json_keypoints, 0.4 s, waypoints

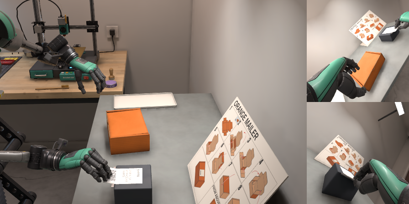R 567 -330 946, 78 -17 -60, 59 -12 80, 0, tips 15 39 123, 20 50 125, 3 53 125, -12 51 122, -27 49 110. L 446 78 1047, 19 -5 -98, -93 32 -20, 56, tips 15 -11 125, 21 -82 125, 4 -82 125, -13 -83 121, -28 -85 109. Base. Camera 739 -1181 1571, -3 91 -41, 100 4 -1
{"right": {"points": [473.5, -309.5, 1018.8, 561.0, -329.1, 938.3, 572.8, -331.6, 954.3], "thumb": [15.3, 39.0, 122.8], "index": [20.5, 50.1, 125.3], "middle": [3.4, 52.8, 124.7], "ring": [-11.9, 51.2, 122.5], "little": [-27.4, 48.9, 109.6]}, "left": {"points": [423.0, 84.7, 1164.8, 411.2, 90.4, 1039.6, 481.5, 66.0, 1054.9], "thumb": [15.1, -11.5, 124.6], "index": [21.3, -82.5, 125.3], "middle": [4.0, -82.3, 125.3], "ring": [-12.8, -83.1, 121.3], "little": [-27.6, -84.7, 109.4]}, "base": [0.0, 0.0, 0.000]}

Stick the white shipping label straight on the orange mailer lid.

{"right": {"points": [475.6, -310.5, 1024.7, 561.6, -329.0, 942.5, 573.7, -331.7, 958.2], "thumb": [20.1, 72.3, 104.1], "index": [19.0, 29.6, 114.6], "middle": [4.5, 42.0, 119.4], "ring": [-11.1, 42.1, 118.6], "little": [-27.3, 49.6, 109.5]}, "left": {"points": [424.1, 84.1, 1164.5, 412.3, 89.7, 1039.4, 482.4, 65.4, 1054.6], "middle": [4.0, -82.1, 125.3], "ring": [-12.9, -82.4, 121.3], "little": [-27.6, -84.5, 109.4]}}
